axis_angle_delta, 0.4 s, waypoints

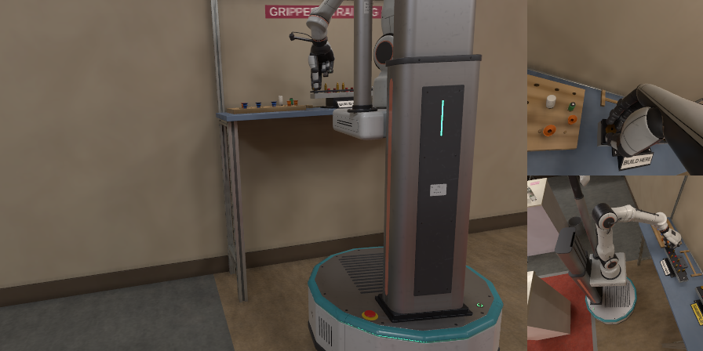R 545 161 954, 1 1 -100, 96 -29 1, 13, tips 21 46 176, 34 82 178, 9 80 177, -14 60 79, -31 59 72. Base. Camera -1203 552 934, 97 -7 -21, -9 -100 -5

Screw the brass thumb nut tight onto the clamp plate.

position: 0.1 0.1 0.1; rotation: -0.11 -0.03 -0.99 6.1; gripper: 0.0; thumb: 0.5 3.7 -1.5; index: -0.5 -2.0 -0.8; middle: -0.2 -1.6 -0.8; ring: 0.0 0.0 0.0; little: 0.1 0.0 0.0
base: 0.0 0.0 0.0
